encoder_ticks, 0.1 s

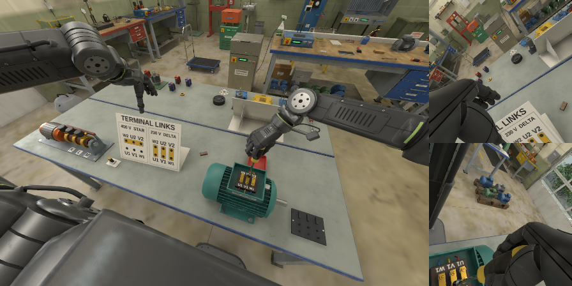R joints 96 29 -101 93 129 -68 -75, 447 -21 401, 4 -1 -100, -62 78 -3, 22, tips 12 21 104, 17 53 105, 3 59 105, -11 50 101, -23 53 91. L joints 8 109 4 125 84 -64 53, 444 371 527, 0 0 -100, -98 -21 0, 81, tips 13 10 103, 18 -89 104, 3 -90 105, -11 -90 102, -24 -88 86. Torso joints 936. Base. Camera 127 28 802, 61 21 -77, 33 -94 0
3141,2379,900,3110,3511,1276,1197,22,12,21,104,17,53,105,3,59,105,-11,50,101,-23,53,91,2137,3290,2089,3465,2999,1322,2648,81,13,10,103,18,-89,104,3,-90,105,-11,-90,102,-24,-88,86,936,0,0,2048

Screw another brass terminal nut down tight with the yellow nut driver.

3203,2439,821,3238,3420,1496,1513,8,14,49,94,17,39,100,3,49,101,-10,47,101,-23,52,91,2139,3289,2086,3468,2995,1322,2651,81,13,10,103,18,-89,104,3,-90,105,-11,-90,102,-24,-88,86,938,0,0,2048
